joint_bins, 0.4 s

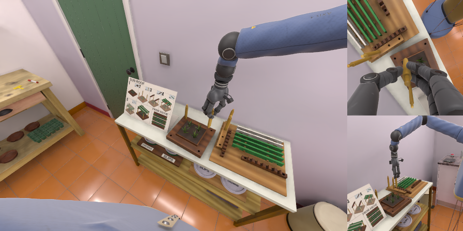R joints 114 12 -112 105 -68 17 39, 691 80 245, 1 0 -100, -80 60 -1, 7, tips 0 -16 175, 15 12 177, -15 16 178. Torso joints 748. Base. Camera 130 34 746, 63 33 -71, 46 -89 0

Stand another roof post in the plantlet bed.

127 101 141 124 125 129 154 0 128 128 128 128 128 128 128 128 128 130 128 128 128
